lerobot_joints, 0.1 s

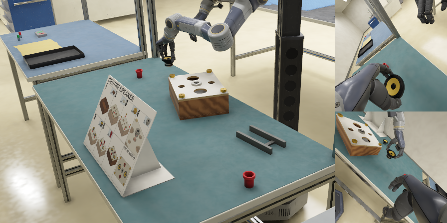R joints 85 59 -105 134 51 -65 11, 339 -151 1002, 0 0 -100, 76 65 0, 50, tips 14 14 124, 23 79 125, 6 80 125, -10 40 66, -22 39 59. L joints 46 64 -88 93 72 -57 -14, 503 88 975, 1 0 -100, -54 84 0, 65, tips 15 -7 125, 24 -86 125, 6 -86 125, -10 -42 56, -22 -42 51. Torso joints 670. Base. Camera 356 2092 1630, 8 -90 -43, -100 -5 -8
{"right_j1.pos": 84.5, "right_j2.pos": 58.6, "right_j3.pos": -104.9, "right_j4.pos": 133.7, "right_j5.pos": 51.0, "right_j6.pos": -65.2, "right_j7.pos": 10.6, "right_grip.pos": 52, "right_thumb_x.pos": 14.4, "right_thumb_y.pos": 14.1, "right_thumb_z.pos": 124.1, "right_index_x.pos": 23.5, "right_index_y.pos": 79.3, "right_index_z.pos": 125.1, "right_middle_x.pos": 6.3, "right_middle_y.pos": 79.5, "right_middle_z.pos": 125.4, "right_ring_x.pos": -10.0, "right_ring_y.pos": 40.2, "right_ring_z.pos": 66.0, "right_little_x.pos": -21.8, "right_little_y.pos": 39.1, "right_little_z.pos": 59.2, "left_j1.pos": 45.9, "left_j2.pos": 63.9, "left_j3.pos": -87.8, "left_j4.pos": 92.6, "left_j5.pos": 72.1, "left_j6.pos": -56.5, "left_j7.pos": -14.3, "left_grip.pos": 67, "left_thumb_x.pos": 15.3, "left_thumb_y.pos": -6.6, "left_thumb_z.pos": 124.5, "left_index_x.pos": 24.5, "left_index_y.pos": -86.3, "left_index_z.pos": 125.4, "left_middle_x.pos": 5.8, "left_middle_y.pos": -86.4, "left_middle_z.pos": 125.2, "left_ring_x.pos": -10.4, "left_ring_y.pos": -42.0, "left_ring_z.pos": 55.9, "left_little_x.pos": -22.1, "left_little_y.pos": -41.9, "left_little_z.pos": 50.8, "t1.pos": 670.4, "forward.pos": 0.0, "left.pos": 0.0, "turn_left.pos": 0.0}

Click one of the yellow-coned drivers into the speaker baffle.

{"right_j1.pos": 84.6, "right_j2.pos": 58.5, "right_j3.pos": -105.0, "right_j4.pos": 133.7, "right_j5.pos": 50.9, "right_j6.pos": -65.2, "right_j7.pos": 10.6, "right_grip.pos": 52, "right_thumb_x.pos": 14.4, "right_thumb_y.pos": 14.1, "right_thumb_z.pos": 124.1, "right_index_x.pos": 23.5, "right_index_y.pos": 79.3, "right_index_z.pos": 125.1, "right_middle_x.pos": 6.3, "right_middle_y.pos": 79.5, "right_middle_z.pos": 125.4, "right_ring_x.pos": -10.0, "right_ring_y.pos": 40.2, "right_ring_z.pos": 66.0, "right_little_x.pos": -21.8, "right_little_y.pos": 39.1, "right_little_z.pos": 59.2, "left_j1.pos": 56.0, "left_j2.pos": 65.0, "left_j3.pos": -87.9, "left_j4.pos": 98.6, "left_j5.pos": 76.1, "left_j6.pos": -60.0, "left_j7.pos": -18.0, "left_grip.pos": 52, "left_thumb_x.pos": 16.4, "left_thumb_y.pos": -27.2, "left_thumb_z.pos": 123.4, "left_index_x.pos": 23.2, "left_index_y.pos": -75.6, "left_index_z.pos": 125.0, "left_middle_x.pos": 6.0, "left_middle_y.pos": -76.1, "left_middle_z.pos": 124.3, "left_ring_x.pos": -10.1, "left_ring_y.pos": -41.9, "left_ring_z.pos": 56.1, "left_little_x.pos": -21.5, "left_little_y.pos": -41.5, "left_little_z.pos": 51.0, "t1.pos": 670.7, "forward.pos": 0.0, "left.pos": 0.0, "turn_left.pos": 0.0}
